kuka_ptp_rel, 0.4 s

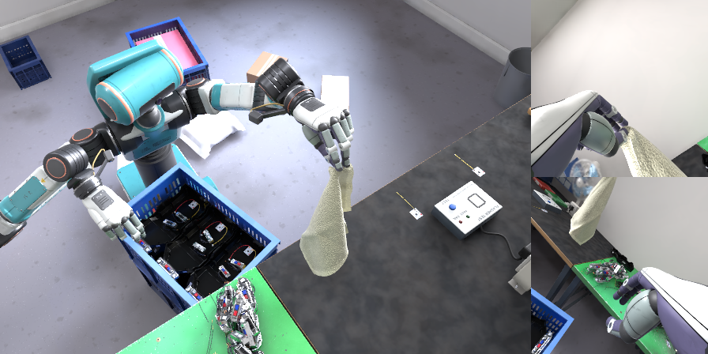R joints 132 60 -56 118 83 -90 43, 580 -200 918, 25 6 -97, 93 25 26, 30, tips 15 25 122, 23 70 123, 7 70 123, -9 31 79, -18 32 71. L joints 144 20 -55 51 41 -59 26, 842 179 1180, 79 0 -61, -61 0 -79, 0, tips 17 -44 119, 24 -59 122, 6 -57 122, -8 -28 64, -17 -31 56. Torso joints 21. Camera 1191 -187 1819, -51 30 -81, 55 83 -4

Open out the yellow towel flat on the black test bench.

R: GRIP(30.0)
L: GRIP(0.1)
